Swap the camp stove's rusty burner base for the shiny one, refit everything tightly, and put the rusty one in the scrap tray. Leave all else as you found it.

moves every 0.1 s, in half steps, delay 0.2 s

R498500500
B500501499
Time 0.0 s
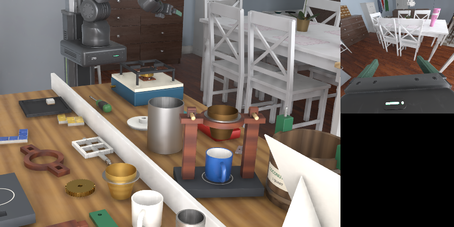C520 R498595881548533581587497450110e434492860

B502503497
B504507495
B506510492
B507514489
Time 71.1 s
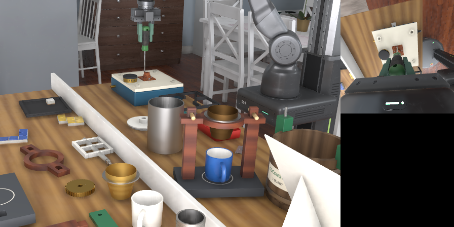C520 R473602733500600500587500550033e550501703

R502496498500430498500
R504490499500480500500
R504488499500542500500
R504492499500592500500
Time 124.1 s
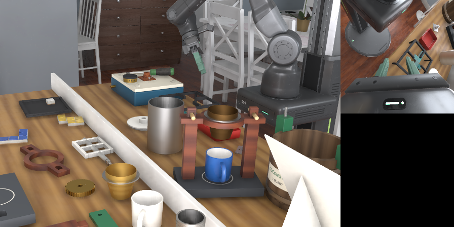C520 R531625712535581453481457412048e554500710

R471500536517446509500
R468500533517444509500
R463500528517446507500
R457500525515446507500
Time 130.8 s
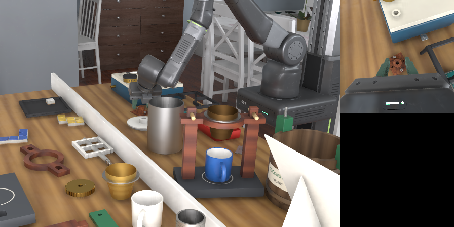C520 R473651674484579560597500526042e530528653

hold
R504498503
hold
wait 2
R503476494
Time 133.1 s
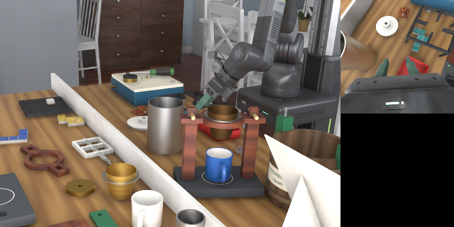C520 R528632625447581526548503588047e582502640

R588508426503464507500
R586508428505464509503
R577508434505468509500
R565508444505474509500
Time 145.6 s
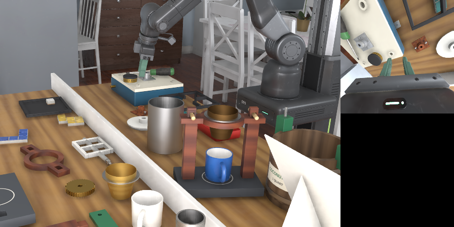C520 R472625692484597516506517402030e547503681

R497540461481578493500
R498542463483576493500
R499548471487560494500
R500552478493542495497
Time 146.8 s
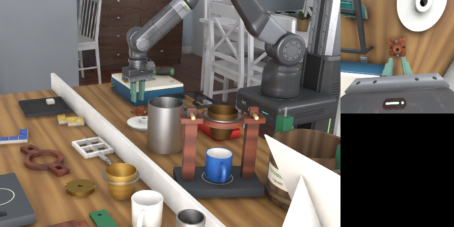C520 R470646678500600500424501435023e530518676

R501534496500506502500
R503540496
R502532498
R502516500
R502504500
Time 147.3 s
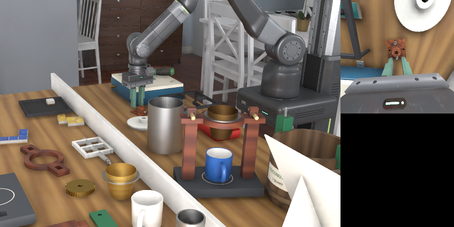C520 R470651677500600500422500437023e527521675

hold
R502498500500500500477
hold
hold
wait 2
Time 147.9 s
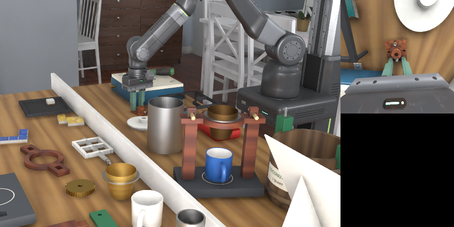C520 R470655677500600500422500437023e526523674

hold
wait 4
R502474500
R502448500
R502426500
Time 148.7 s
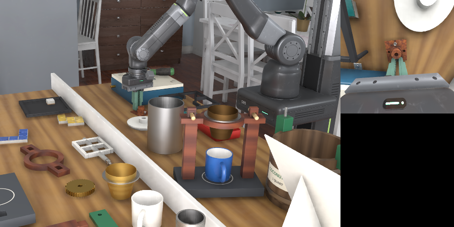C520 R470655677500600500422500437008e526523674

R502414500
R503408505
R503410515
R504428547500504500500
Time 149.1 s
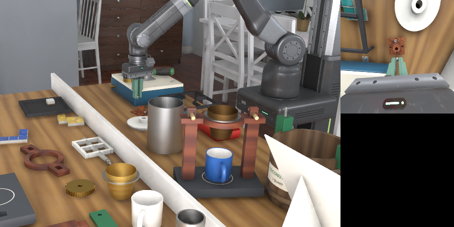C520 R469640678500600500422500437008e534514676

R506450578500508500500
R507476601500510500500
R507492609500510500500
R509498611500510500500
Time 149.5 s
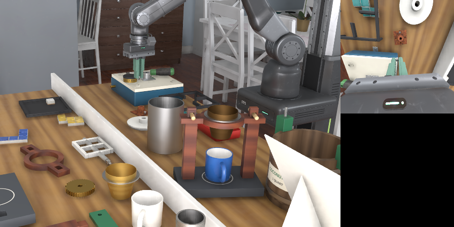C520 R470625687499600500421499439008e542507683

R509498611502512500500
R509498611502512500500
R507500609502510500500
R506504594502508500500
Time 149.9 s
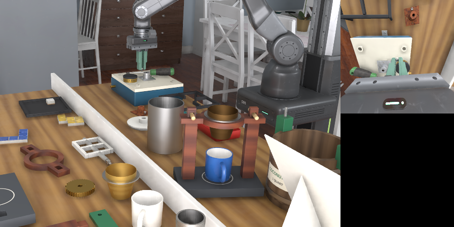C520 R471624711499600500416499446008e541506694

R505512574500506500500
R505530541500504500500
R503542515
R502544500
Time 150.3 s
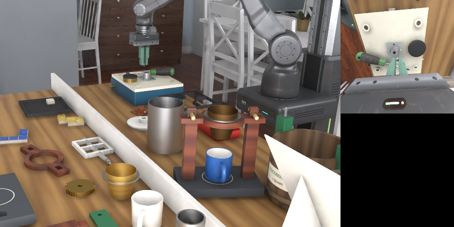C520 R472626732500600500413500451008e539509704

R502536500
R502520498
hold
hold
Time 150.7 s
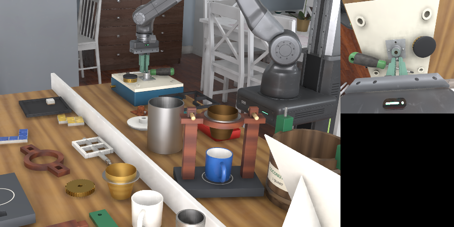C520 R472634734500600500412500452008e535513706

hold
R502498500
hold
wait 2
R504500499
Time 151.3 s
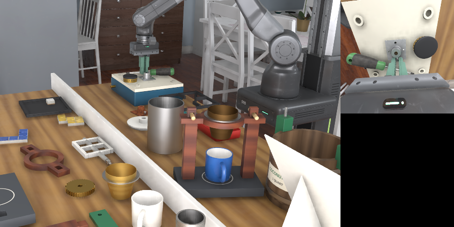C520 R472635734500600500412500452008e534513706

R504504499
R502506498
R502506500
R502506500
R502508500
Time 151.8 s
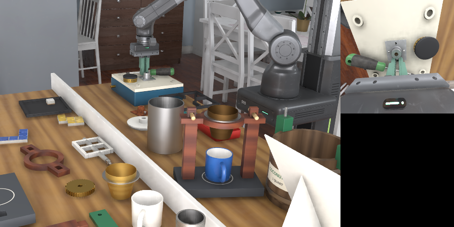C520 R473637734500600500412500452008e534513706

R502506498
R502498500
hold
hold
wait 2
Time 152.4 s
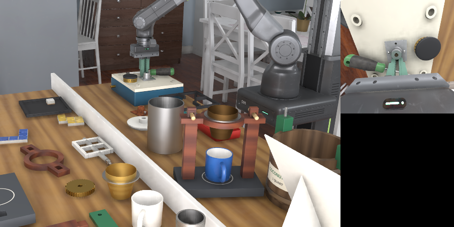C520 R473638734500600500412500452008e533514707

hold
R502498498500500500512
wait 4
R502498500
hold
hold
R502474498
R503450492
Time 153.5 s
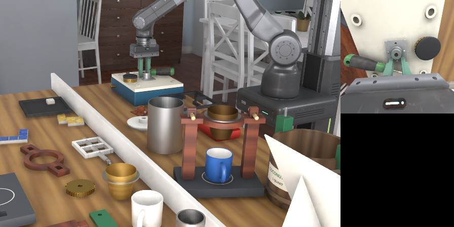C520 R473638734500600500412500452020e533514707

R506438467502498500500
R507440436502496500500
R507450412500494500500
R510462398500492500503
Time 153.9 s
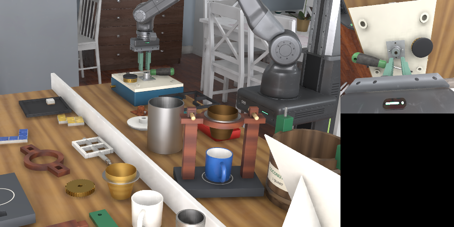C520 R473631733500600500412500452020e538510704

R511470390500490500500
R512476388500490500500
R511490390500492500500
R511508390498492500500
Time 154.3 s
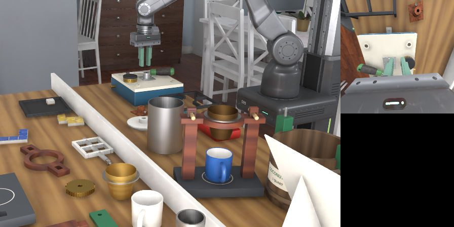C520 R474622713500600501415500447020e545504693

R508530396498492500500
R509550402500492500500
R509564412500492500500
R509570424498494500500
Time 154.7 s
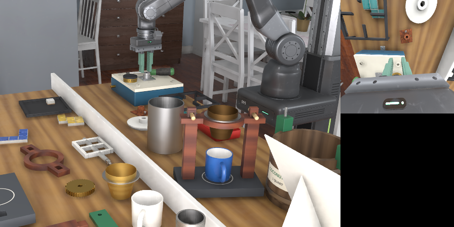C520 R476622686500600501419500441023e546503682

R506570444498496500500
R505564462500496502500
R503552480
R503540492
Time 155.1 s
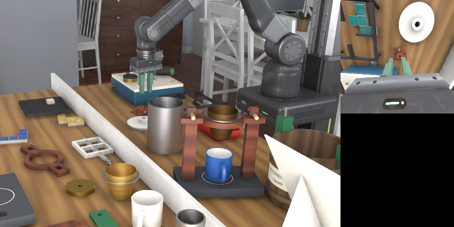C520 R477636671500600501422501438023e540510672

R502520500
hold
R502498500
hold
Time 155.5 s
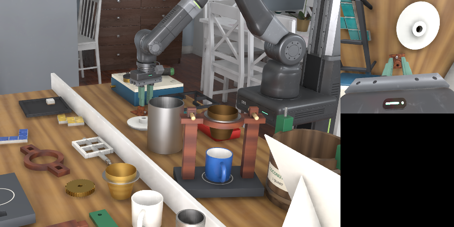C520 R478646667500600501423500437023e535515669

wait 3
R502498502
hold
R502498502
hold
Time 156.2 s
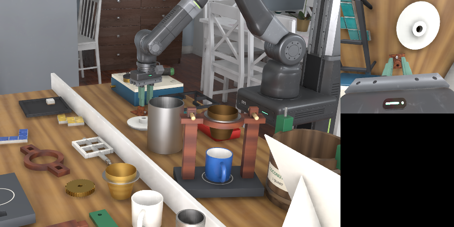C520 R478646667500600501423500437023e535515669

hold
R502516500
R504534501498500500500
R502540500
R502532500
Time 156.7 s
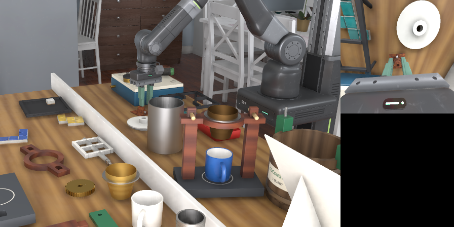C520 R478648668500600501423500437023e534516669

R502518500
hold
hold
R502498498500500500477
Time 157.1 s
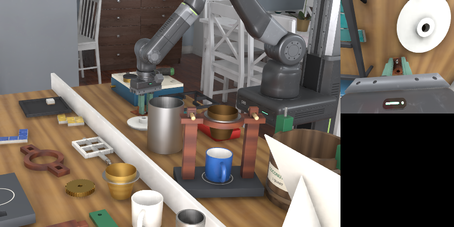C520 R478655668500600500423500437023e531520668

hold
R502498500
hold
hold
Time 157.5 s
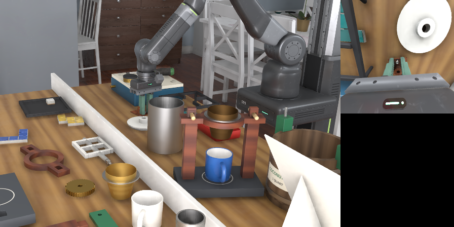C520 R478655668500600500423500437009e531520668

hold
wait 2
R502472500
R502442500
R502416500
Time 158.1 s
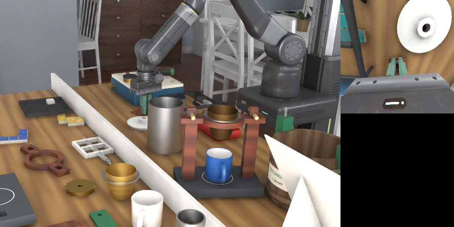C520 R478654668500600500423500437008e531520668

R502404502
R502400513
R502408533500502500500
R502436569500506500500
